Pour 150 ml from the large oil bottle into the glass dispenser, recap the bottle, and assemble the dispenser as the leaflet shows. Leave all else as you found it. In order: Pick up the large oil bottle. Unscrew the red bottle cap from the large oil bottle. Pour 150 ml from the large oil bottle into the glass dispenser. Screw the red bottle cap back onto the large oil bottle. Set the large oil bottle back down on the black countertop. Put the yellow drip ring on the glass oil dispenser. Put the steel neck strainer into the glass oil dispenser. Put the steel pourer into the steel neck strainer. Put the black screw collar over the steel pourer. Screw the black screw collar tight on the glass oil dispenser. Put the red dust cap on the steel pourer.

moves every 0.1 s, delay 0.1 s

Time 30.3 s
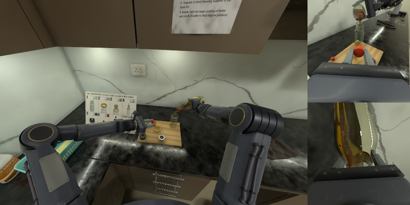C537 R571630414487543590478411539074e570559298 L498639371586531540542500409031e395584302

R499495498501500498500
R499496498501500498500
hold
R500498499
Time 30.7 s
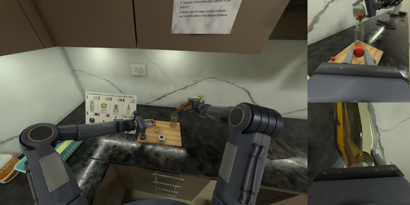C537 R571629414489542590475411538074e569558298 L498639371586531540542500409031e395584302

hold
hold
R500498498
hold
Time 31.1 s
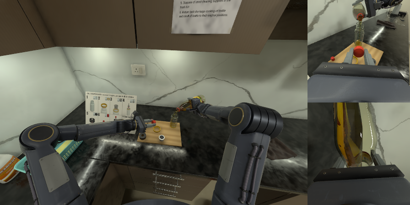C537 R571629414489542590475411538074e569558298 L498639371586531540542500409031e395584302

R500498498501500500500
hold
R499497499501500499500
R499496499
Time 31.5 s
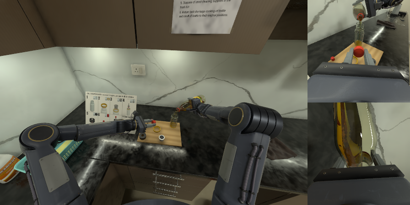C537 R571628414489541590475411538074e568558298 L498639371586531540542500409031e395584302

R499496498501500499500
hold
hold
hold
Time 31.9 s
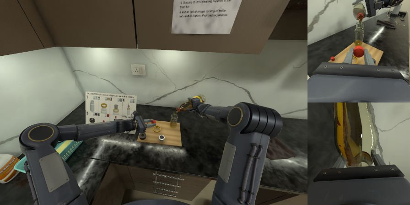C537 R571628414489541591474411537074e568558298 L498639371586531540542500409031e395584302

hold
hold
hold
hold
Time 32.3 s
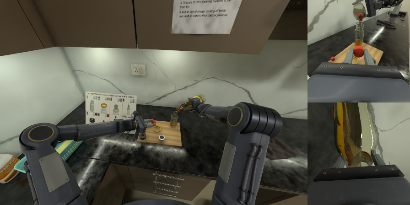C537 R571628414489541591474411537074e568558298 L498639371586531540542500409031e395584302

hold
R500497499500500499500
hold
hold
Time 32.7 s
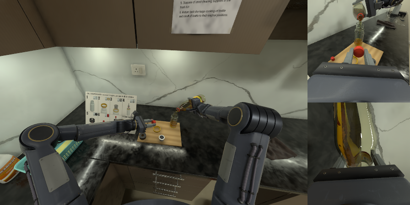C537 R571627414490541591473411537074e568558298 L498639371586531540542500409031e395584302

hold
hold
R499499498
hold
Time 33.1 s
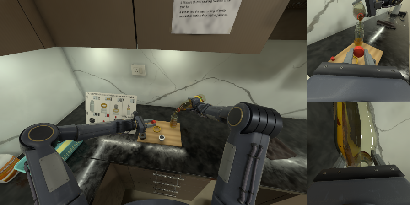C537 R571627414490541591473411537074e568558298 L498639371586531540542500409031e395584302

hold
hold
R500498499
hold
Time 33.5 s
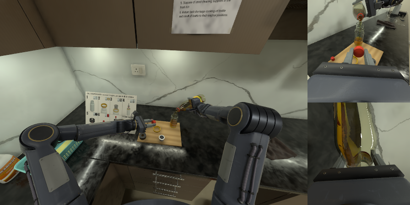C537 R571628414490541591473411537074e567558298 L498639371586531540542500409031e395584302

hold
hold
hold
hold
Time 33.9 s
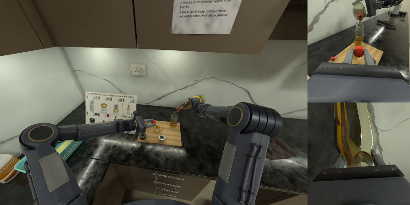C537 R571627414490541591473411537074e568558298 L498639371586531540542500409031e395584302

hold
hold
hold
hold
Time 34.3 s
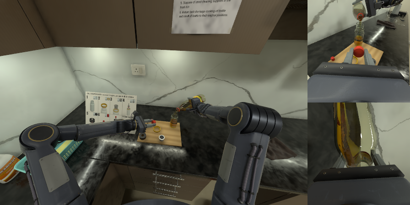C537 R571627414490541591473411537074e568558298 L498639371586531540542500409031e395584302

hold
hold
hold
hold
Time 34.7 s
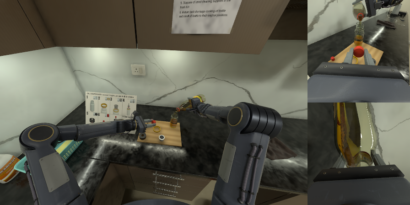C537 R571627414490541591473411537074e568558298 L498639371586531540542500409031e395584302

R500500498500500501500
R500503498499500503500
R500508499497500506500
R500511499495500508500
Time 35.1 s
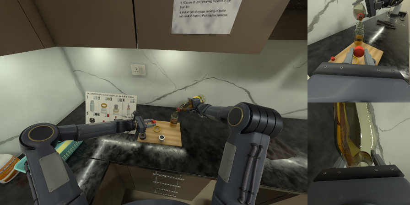C537 R571629414488542590476411538074e570559298 L498639371586531540542500409031e396584302

R500512499494500510500
R499511498494500512500
R499509498494500511500
R499505498495500510500
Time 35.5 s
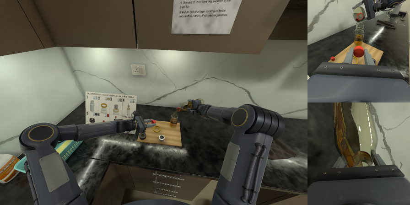C537 R571635414481547586491412546074e574562300 L498639371586531540542500409031e395584302

R499502498496500507500
R499500499498500504500
R499499499499500501500
hold
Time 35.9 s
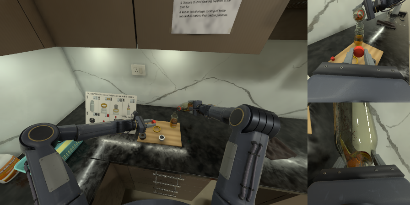C537 R571636414476550583499414552074e573563301 L498639371586531540542500409031e395584302

hold
hold
hold
hold
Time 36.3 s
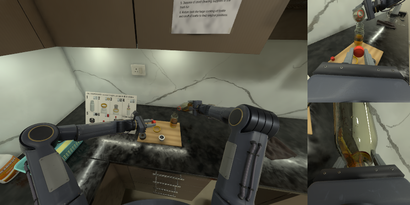C537 R571636414476550583499414552074e573562301 L498639371586531540542500409031e395584302

hold
hold
R500498496500500501500 L503497498501500501500
R500497493499501502500 L507493498502502502500
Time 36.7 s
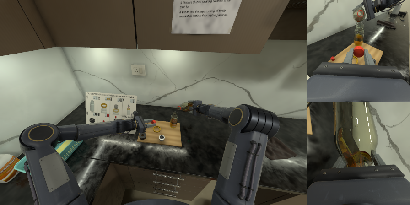C537 R571636414476550583499414552074e573562301 L498639371586532540542500409031e396584302

R501497488498502504500 L513486497503504505500
R500498483497502507500 L519481497504506508500
R501498476495503510500 L525475497506507511500
R501498471494503512500 L529470497507509513500
